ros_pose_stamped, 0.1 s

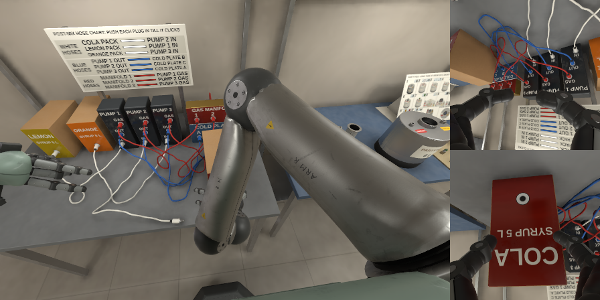R 464 -52 136, 77 0 -64, -1 100 -1, 74, tips 0 -47 145, 23 103 129, 0 45 147, -23 102 129. L 491 391 333, 54 -39 -75, 58 82 0, 25, tips 0 22 129, 23 -102 129, 0 -21 131, -23 -103 129. Base. Camera 132 -7 739, 66 -9 -74, -13 -99 0
right_pose: {position: {x: 0.4637, y: -0.0524, z: 0.1361}, orientation: {x: -0.006, y: 0.905, z: -0.005, w: 0.425}}
right_gripper: {position: 0.0740}
right_thumb: {thumb_x: 0.0000, thumb_y: -0.0467, thumb_z: 0.1448}
right_index: {index_x: 0.0230, index_y: 0.1025, index_z: 0.1291}
right_middle: {middle_x: 0.0000, middle_y: 0.0450, middle_z: 0.1466}
right_ring: {ring_x: -0.0230, ring_y: 0.1025, ring_z: 0.1292}
left_pose: {position: {x: 0.4907, y: 0.3907, z: 0.3330}, orientation: {x: 0.282, y: 0.891, z: -0.109, w: 0.339}}
left_gripper: {position: 0.0254}
left_thumb: {thumb_x: 0.0000, thumb_y: 0.0222, thumb_z: 0.1287}
left_index: {index_x: 0.0230, index_y: -0.1024, index_z: 0.1290}
left_middle: {middle_x: 0.0000, middle_y: -0.0209, middle_z: 0.1310}
left_ring: {ring_x: -0.0230, ring_y: -0.1028, ring_z: 0.1290}
base: {forward: 0.0000, left: 0.0000, turn_left: 0.000}

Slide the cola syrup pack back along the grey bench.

right_pose: {position: {x: 0.4687, y: -0.0521, z: 0.1220}, orientation: {x: -0.009, y: 0.905, z: 0.000, w: 0.425}}
right_gripper: {position: 0.0745}
right_thumb: {thumb_x: 0.0000, thumb_y: -0.0470, thumb_z: 0.1448}
right_index: {index_x: 0.0230, index_y: 0.1022, index_z: 0.1295}
right_middle: {middle_x: 0.0000, middle_y: 0.0452, middle_z: 0.1466}
right_ring: {ring_x: -0.0230, ring_y: 0.1023, ring_z: 0.1294}
left_pose: {position: {x: 0.4910, y: 0.3909, z: 0.3329}, orientation: {x: 0.282, y: 0.891, z: -0.109, w: 0.339}}
left_gripper: {position: 0.0250}
left_thumb: {thumb_x: 0.0000, thumb_y: 0.0229, thumb_z: 0.1289}
left_index: {index_x: 0.0230, index_y: -0.1023, index_z: 0.1291}
left_middle: {middle_x: 0.0000, middle_y: -0.0210, middle_z: 0.1312}
left_ring: {ring_x: -0.0230, ring_y: -0.1024, ring_z: 0.1294}
